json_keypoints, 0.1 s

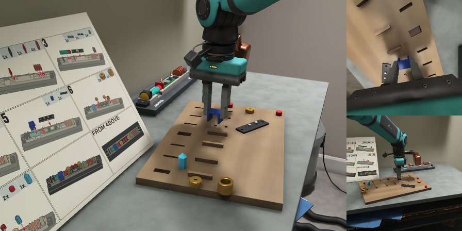R 604 -217 55, 0 0 -100, 99 17 0, 29. Camera 218 395 358, 58 -71 -40, -77 -64 1
{"arm": {"points": [604.3, -216.7, 175.3, 579.9, -220.8, 55.3, 628.2, -212.5, 55.2]}}

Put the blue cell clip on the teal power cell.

{"arm": {"points": [640.4, -222.7, 212.2, 620.1, -226.4, 92.2, 660.0, -218.7, 92.1]}}
